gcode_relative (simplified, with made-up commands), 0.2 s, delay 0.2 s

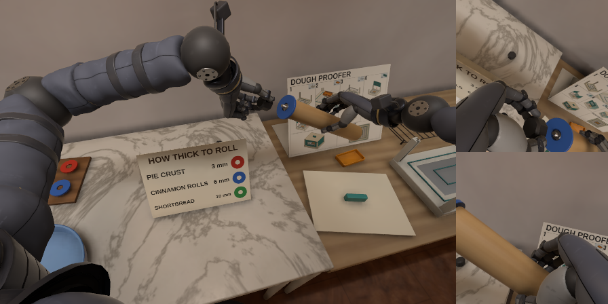R 649 -80 239, -1 53 -84, 88 41 25, 41, tips 15 18 124, 20 74 125, 3 74 126, -13 74 122, -27 72 109. L 550 80 339, 46 -75 -48, -28 -64 72, 26, tips 16 -26 124, 24 -66 125, 6 -68 125, -10 -42 58, -22 -41 53. Base. Camera 124 24 659, 61 20 -77, 31 -95 0

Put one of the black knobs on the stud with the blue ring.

T1 G91 G1 X0.0 Y0.0 Z0.0 A0.0 B0.0 C0.0 S26.6
T2 G91 G1 X6.0 Y-6.8 Z-2.3 A0.5 B0.2 C-0.5 S10.8
